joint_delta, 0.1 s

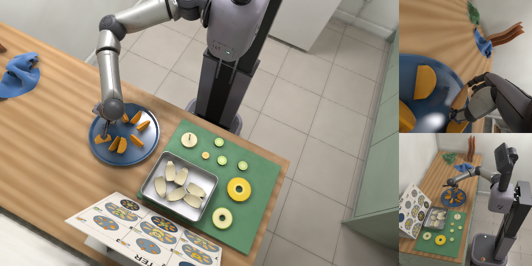R joints 66 52 100 89 -124 -111 127, 469 -294 52, -18 8 -98, -9 -99 -6, 38, tips 12 4 104, 12 72 105, 5 37 54, -8 35 49. Torso joints 827. Base. Camera 800 160 1016, -42 -11 -90, -44 89 10

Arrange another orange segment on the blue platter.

R585359358239580450285485t500507500i500493500m500500500r500500500 B500500500
